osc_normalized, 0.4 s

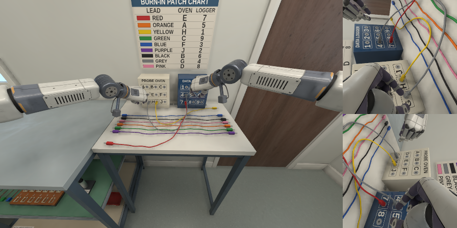R 692 -134 141, 62 -9 -78, 23 97 7, 7, tips 15 31 125, 15 62 125, 6 44 74, -10 41 66, -22 39 59. L 699 171 93, 69 16 -70, -23 97 0, 7, tips 15 -31 124, 15 -63 125, 7 -43 74, -10 -40 66, -21 -39 60. Base. Head 0 34. Camera 137 0 399, 83 0 -56, 0 -100 0

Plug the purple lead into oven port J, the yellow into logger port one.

[0.107, -0.427, -0.052, 0.089, 0.133, -0.406, 0.85, 0.000, 0.000, 0.000, 0.000, 0.000, 0.000, 0.000, 0.000, 0.000, 0.000, 0.000, 0.000, 0.000, 0.000, 0.000, -0.271, 0.183, 0.001, -0.001, -0.007, 0.447, 0.85, 0.000, 0.000, 0.000, 0.000, 0.000, 0.000, 0.000, 0.000, 0.000, 0.000, 0.000, 0.000, 0.000, 0.000, 0.000, 0.000, 0.000, 0.000, 0.000, 0.000]
